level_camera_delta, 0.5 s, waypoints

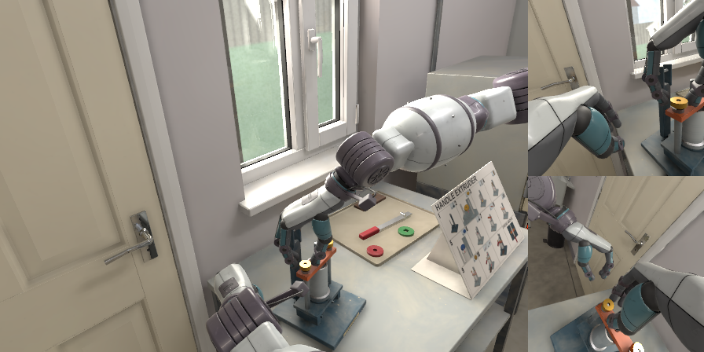R 42 487 610, -3 100 0, -99 -3 16, 24, tips 22 36 153, 34 80 155, 9 80 155. L -78 547 551, 16 88 45, 56 30 -77, 20, tips 22 -38 153, 30 -78 154, 6 -78 155. Base. Camera 663, -4 42 91, 100 9 0

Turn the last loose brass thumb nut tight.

R493500478500500500501t500501500i500501500m500500500 L499500500t500500499i500499500m499500500 B500500500
